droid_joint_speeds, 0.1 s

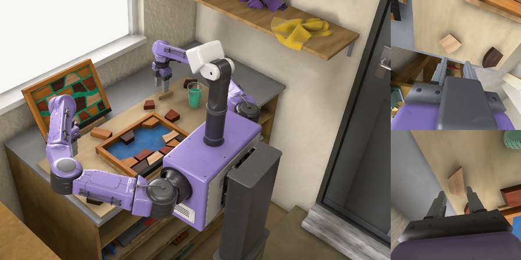R joints 97 37 55 34 -33 -94 -53, 640 -470 71, 0 0 -100, -96 29 0, 49. L joints 99 33 84 79 -47 -110 -9, 580 161 155, 0 0 -100, -100 0 0, 41. Torso joints 755. Base. Camera -550 1019 1457, 42 -63 -65, -81 -59 5

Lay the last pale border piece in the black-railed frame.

[-0.13, -0.04, -0.02, -0.06, -0.01, 0.14, -0.08, 0.48, 0.00, 0.00, 0.00, -0.01, 0.00, 0.00, -0.01, 0.56, 0.000, 0.000, 0.000, 0.00]
